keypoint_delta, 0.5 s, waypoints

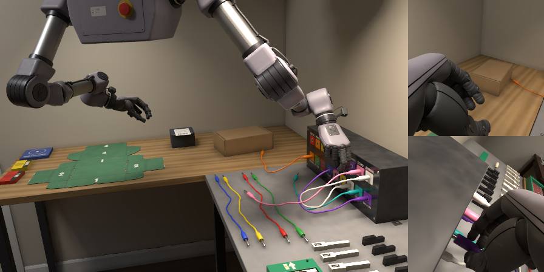R 410 461 1102, 5 100 1, 14 0 -99, 13, tips 15 35 123, 22 64 125, 5 61 124, -12 43 56, -28 40 51. L -255 344 1429, 65 75 -13, -42 21 -88, 22, tips 15 -28 124, 22 -65 125, 5 -66 125, -11 -40 66, -27 -38 59. Base. Camera 596, -2 29 96, 100 6 0

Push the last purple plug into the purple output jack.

R481502495510499504505499495t501496502i500501500m500501501r500497510l501498509 L500500500498501496502499504t500500501i500500500m500499499r500500500l500500500 B500500500
